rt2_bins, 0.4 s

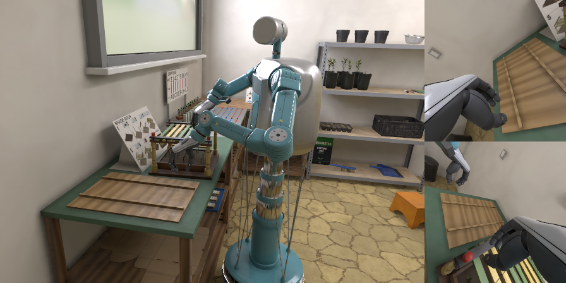R 372 18 1058, 0 0 -100, 93 36 0, 22, tips 15 28 124, 21 64 125, 4 66 125. L 441 331 982, 0 0 -100, -99 -17 0, 28, tips 15 -25 124, 21 -68 125, 4 -68 125. Base. Camera 342 1407 1456, -2 -95 -32, -100 1 3

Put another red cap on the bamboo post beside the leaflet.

0 161 45 138 128 128 107 189 128 126 129 128 130 128 128 128 128 128 128 128 128 128 128 181 128 128 128 128 128 128 128 128 128 128 128 128
